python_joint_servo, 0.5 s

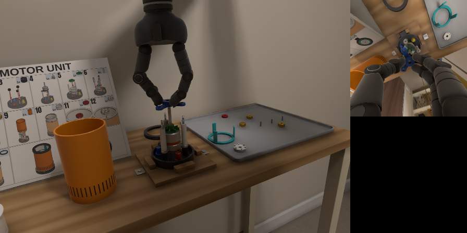R joints 97 23 -114 126 -70 -7 -29, 542 -37 182, -1 0 -100, -78 -63 1, 15, tips 0 -20 177, 15 18 179, -15 18 178. Torso joints 901. Base. Camera 163 308 307, 68 -66 -32, -71 -70 -7
arm.servo_j([1.692, 0.409, -1.982, 2.197, -1.216, -0.115, -0.506])
arm.gripper.move(0.015)
arm.move_thumb(0.000, -0.020, 0.177)
arm.move_index(0.015, 0.018, 0.179)
arm.move_middle(-0.015, 0.018, 0.178)
torso.move(0.901)
base.move(0.000, 0.000, 0.000)

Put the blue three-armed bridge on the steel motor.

arm.servo_j([1.674, 0.431, -1.996, 2.174, -1.206, -0.130, -0.544])
arm.gripper.move(0.000)
arm.move_thumb(0.000, -0.012, 0.174)
arm.move_index(0.015, 0.011, 0.177)
arm.move_middle(-0.015, 0.014, 0.177)
